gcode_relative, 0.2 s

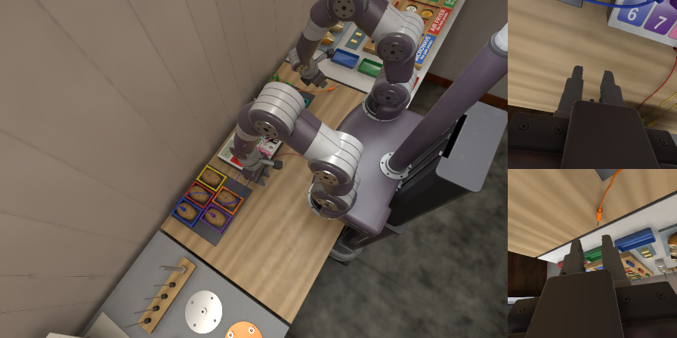R 314 -260 131, -22 -47 -86, 90 -43 0, 26. L 295 210 117, -20 -2 -98, 10 -100 0, 25. Base. Camera 49 451 1017, 30 -26 -92, -83 -54 -12

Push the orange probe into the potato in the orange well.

T1 G91 G1 X-6.5 Y-28.5 Z-28.9 A-2.1 B1.0 C-4.3 S25.6
